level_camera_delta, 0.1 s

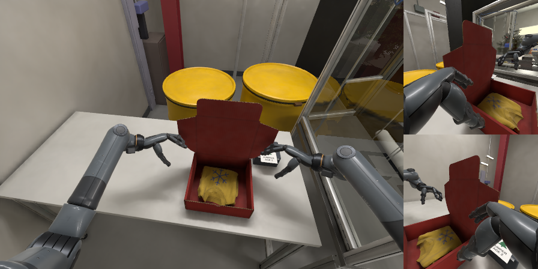R 272 574 398, -67 74 -1, -37 -31 88, 80, tips 17 1 125, 28 98 126, 6 96 125, -17 96 121. L -106 576 450, 64 73 -23, -61 30 -73, 80, tips 17 2 124, 28 -94 127, 6 -96 125, -17 -95 121. Base. Head 7 46. Camera 769, 0 72 70, 100 0 0

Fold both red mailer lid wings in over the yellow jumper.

R503495503496513512499t500499498i500498498m500499500r500498500 L498495503493486490498t500497500i501495499m500501500r500500500 B500500500
